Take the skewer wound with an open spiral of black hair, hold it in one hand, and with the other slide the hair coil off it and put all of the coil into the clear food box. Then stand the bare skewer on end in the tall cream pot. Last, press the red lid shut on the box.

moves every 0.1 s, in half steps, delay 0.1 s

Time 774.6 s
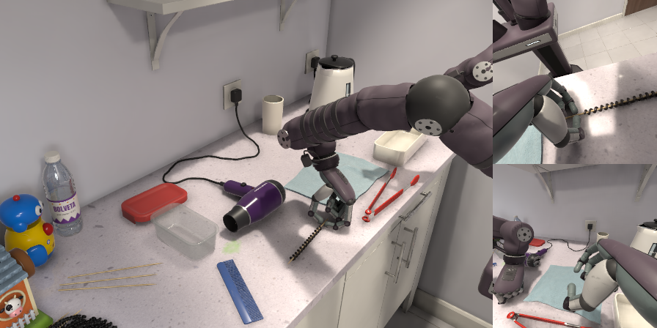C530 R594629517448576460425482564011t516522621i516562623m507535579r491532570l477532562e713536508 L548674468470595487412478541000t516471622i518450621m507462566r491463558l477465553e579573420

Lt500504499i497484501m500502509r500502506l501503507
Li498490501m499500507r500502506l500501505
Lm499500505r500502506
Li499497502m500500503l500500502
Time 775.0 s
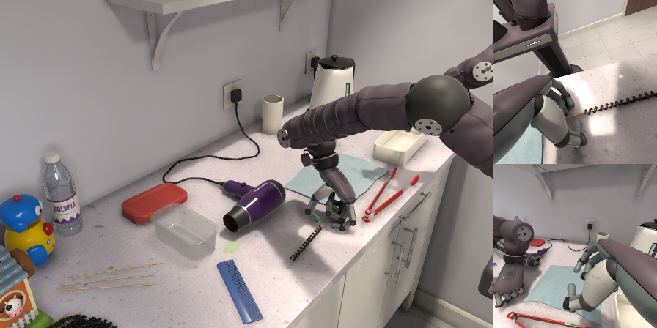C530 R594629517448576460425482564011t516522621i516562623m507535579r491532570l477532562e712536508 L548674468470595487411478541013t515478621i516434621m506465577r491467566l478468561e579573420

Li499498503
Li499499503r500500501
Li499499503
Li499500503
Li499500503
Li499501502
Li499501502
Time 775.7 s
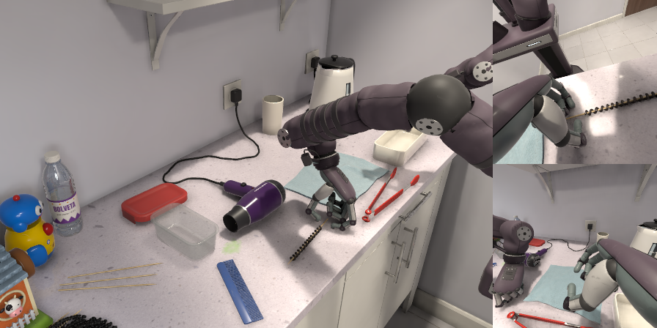C530 R594629517448576460425482564011t516522621i516562623m507535579r491532570l477532562e712536508 L548673468471595487411478541012t515478621i515437623m507465579r491468570l478468562e579573420

hold
Li499500502
Li499500502
hold
L498500498
L498484498i499500501
L498462496500504502500
L493432491496514506500i500501499
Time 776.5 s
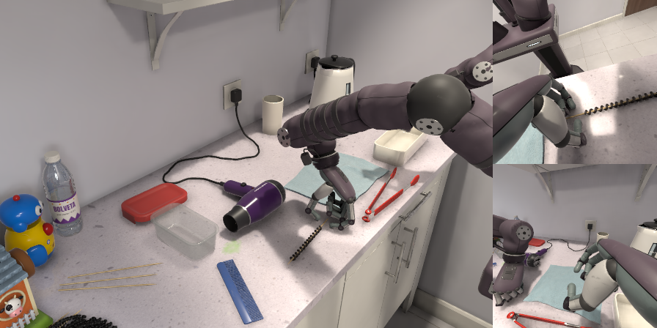C530 R594629517448576460425482564011t516522621i516562623m507535579r491532570l477532562e712537508 L548672468471595487411478541011t515478621i515438625m507465579r491468570l478468562e579573420

L487408487491528507500
L475390480485544511500i500501498
L464384475481558515500i500500499
L454400470479568518500
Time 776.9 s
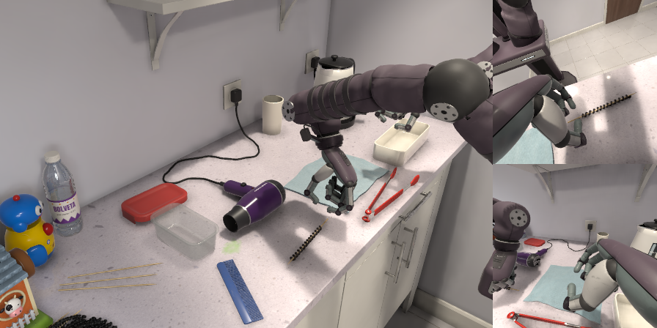C530 R594629517448576460425482564011t516522621i516562623m507535579r491532570l477532562e713536508 L544657466464593488422477558010t515478621i516439623m507465579r491468570l478468562e584566418

R498500494 L446424468477574518500
R482506479498498498500 L440448465475576518500
R461514459498496496500 L436460465474576520500
R442524439499496492500 L436466465474576520500
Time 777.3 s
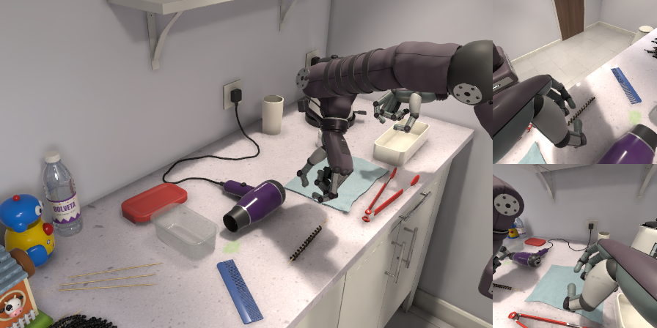C530 R592630515449576460425483564011t516522621i516562623m507535579r491532570l477532562e711536508 L534644460451587495456480588011t515478621i516438623m507465579r491468570l478468562e591558416

R430530424499496490500 L434468465476576520500
R420534414497494490500 L435468463477576518500
R413536407497494490500 L435468463477576518500
R407538403497494488500 L434468465474578520500
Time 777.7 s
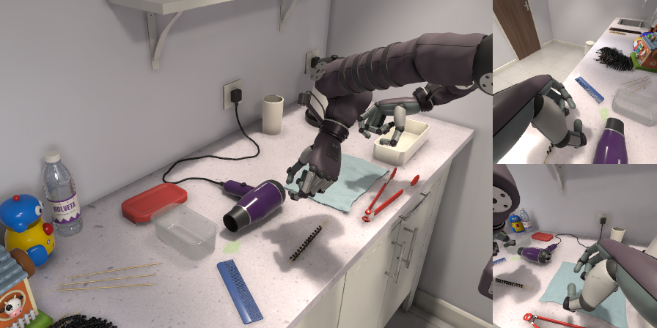C530 R580635502455578457422489562011t516522621i516562623m507535579r491532570l477532562e697537502 L522638455442581509501490600011t515478621i516438623m507465579r491468570l478468562e597552411

R405538401499494488500 L434468465474578520500
R407538401499494488500 L435468463476578520500
R411540405499494490500 L433468463477576518500
R418542412497494492500 L433468463477576518500
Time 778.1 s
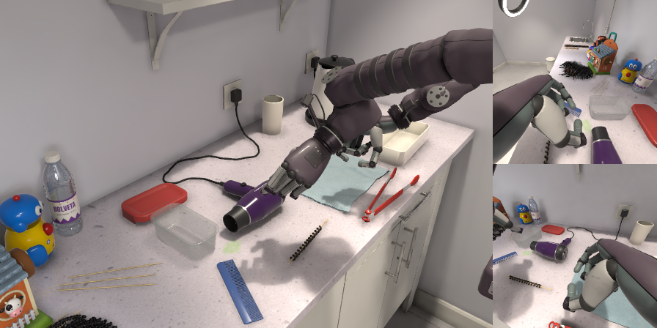C530 R563643485463581454419496559011t516522621i516562623m507535579r491532570l477532562e678541489 L509633450441577524546507589011t515478621i516438623m507465579r491468570l478468562e604547402

R428548424499496492500 L432466465476578520500
R448558442 L430466465476578520500
R465566457 L432466465477576518500
R482562473500500500500 L436468465479572516500
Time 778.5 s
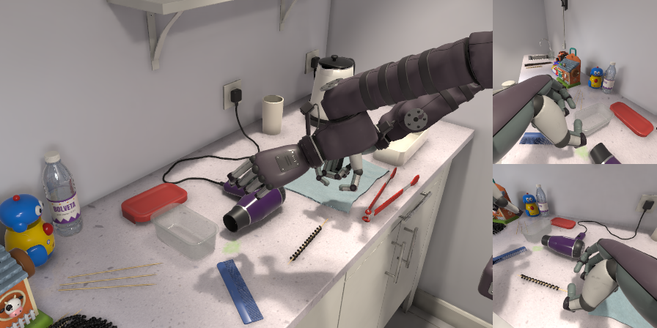C530 R552652472468582453418500557011t516522621i516562623m507535579r491532570l477532562e663550476 L497627445447575540578525557011t515478621i516438623m507465579r491468570l478468562e610544395

R489556483 L442470470481566517500e486514473
R495538490 L450476472483558515500e479520466
L460480477485550511500
R502506498 L463482481487542509500
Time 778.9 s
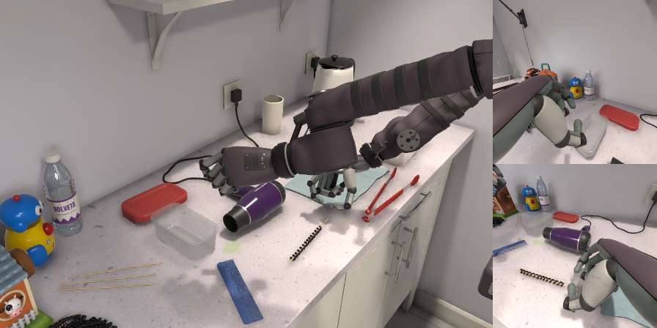C530 R549661469468582453418501557011t516522621i516562623m507535579r491532570l477532562e657556475 L487623440457576549590538521011t515478621i516438623m507465579r491468570l478468562e609546391

L465482485489538509500
L461480483489542509500
L454474478487548513500
L452470474487548513500
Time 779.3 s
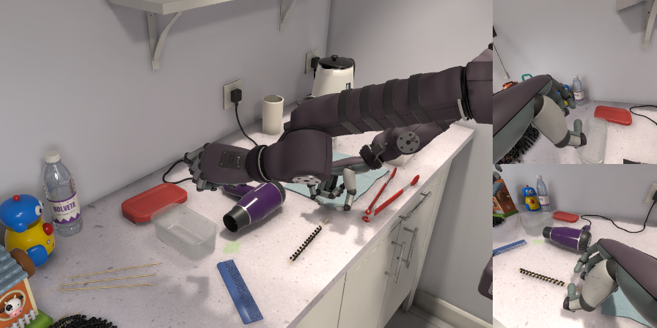C530 R549662469468582453418500557011t516522621i516562623m507535579r491532570l477532562e656556475 L481620438467578553590542494011t515478621i516438623m507465579r491468570l478468562e604552381

L456472475487544513500
L471482482491532509500
L487490489
hold
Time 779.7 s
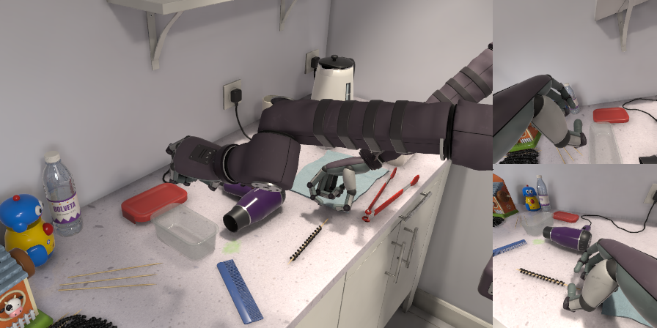C530 R549662469468582453418500557011t516522621i516562623m507535579r491532570l477532562e656556475 L474617435475580554583546470011t515478621i516438623m507465579r491468570l478468562e595565370

hold
hold
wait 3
L506498502
R502498502
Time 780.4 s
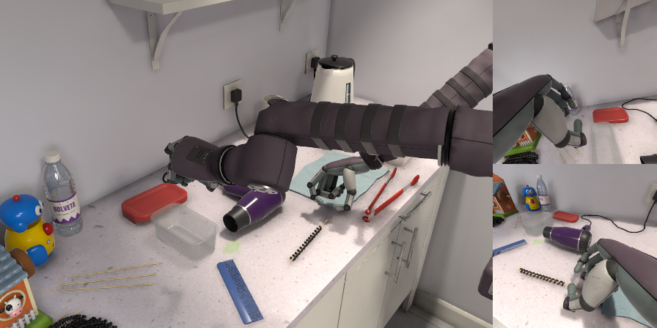C530 R549662469468582453418500557011t516522621i516562623m507535579r491532570l477532562e656556475 L474616434475580555583547469011t515478621i516438623m507465579r491468570l478468562e594567369

hold
hold
hold
R502504500511500493500t500503500i500497500
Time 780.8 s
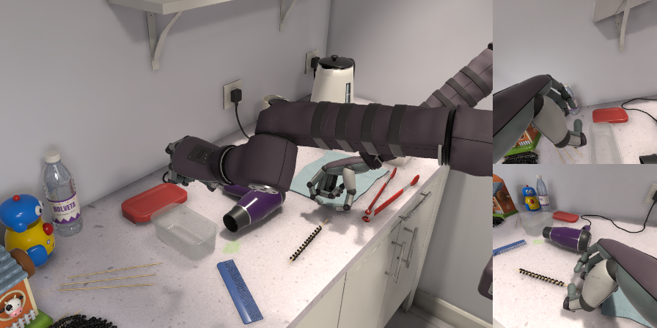C530 R549662469468582453418500557011t516522621i516562623m507535579r491532570l477532562e656556475 L474616435475580555583547469011t515478621i516438623m507465579r491468570l478468562e594567369

R502512500521500486500t500502500i500498499
R500514498530500480500t501506499i501493497m500500497r500501497l500500498
R498514498532500480500t500501500i500497499m500500501r501500500l501500500
R498514498532500480500t501505499i501494498m500500498r500500498l500500498
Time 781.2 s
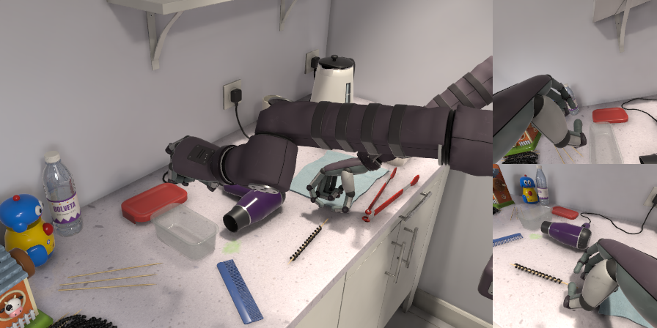C530 R549664470474588460418501557007t516525621i516559622m507535579r491532569l477532562e656559463 L474616434475580555583547469011t515478621i516438623m507465579r491468570l478468562e594567369

R498514498532500480500t500499500i500500501m500500502r500500502l500500501 L504496502
R498516498532500480500t500498501i500502502
R498520498529500482500i499503502r500500502
R500526500521500488500
